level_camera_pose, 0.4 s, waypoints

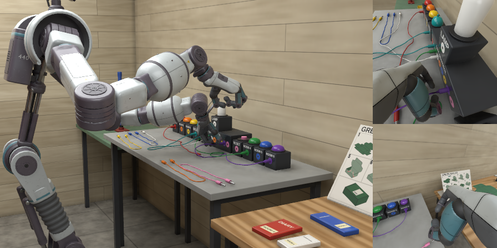R 159 251 1752, 10 88 46, 97 0 -23, 10, tips 24 37 133, 26 80 135, 9 54 92. L 150 517 2305, 57 81 -12, 45 -43 -78, 11, tips 24 -36 133, 26 -80 135, 9 -55 93. Base. Camera 553, 0 17 98, 100 1 0
R540563688510588546597500477010t500500500i500500500m500500500 L538629826557581488545457422011t500500500i500500500m500500500 B500500500

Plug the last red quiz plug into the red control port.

R540563688511588546597500477010i499500500 L523617823551586494538472412011
